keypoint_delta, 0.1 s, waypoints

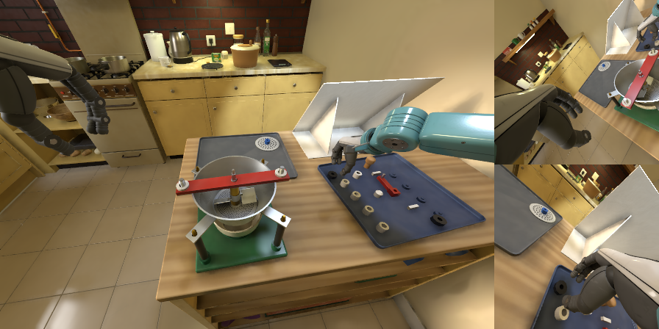R 295 379 407, 0 100 -1, 3 1 100, 36, tips 15 21 124, 24 72 125, 6 73 125. L -235 136 210, 1 100 0, -17 0 -99, 35, tips 15 -22 124, 24 -72 125, 6 -72 125. Base. Camera 1299, 0 67 74, 100 0 0

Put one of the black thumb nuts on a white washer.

R492537505500501497499500506t500500500i500500500m500500500 L500500501500500499500501499t500500500i500500500m500500500 B500500500
